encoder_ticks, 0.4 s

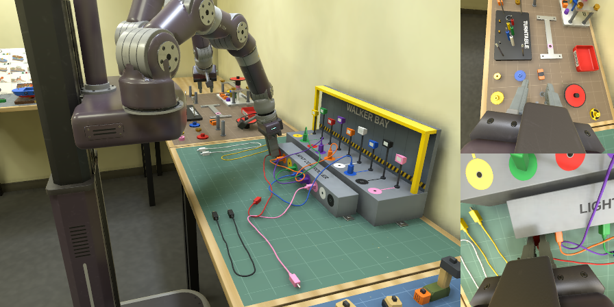R joints -40 60 36 48 -18 27 55, 479 119 45, 23 0 -97, 0 -100 0, 12. L joints 43 31 30 104 47 -27 -15, 343 559 187, 17 60 -78, 97 -23 3, 36. Torso joints 788. Base. Camera -3 -980 531, 26 89 -38, 96 -28 -1
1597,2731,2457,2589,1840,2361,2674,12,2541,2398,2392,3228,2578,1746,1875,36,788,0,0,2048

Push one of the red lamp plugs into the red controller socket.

1594,2720,2470,2591,1814,2349,2705,0,2540,2399,2391,3228,2581,1746,1873,36,788,0,0,2048
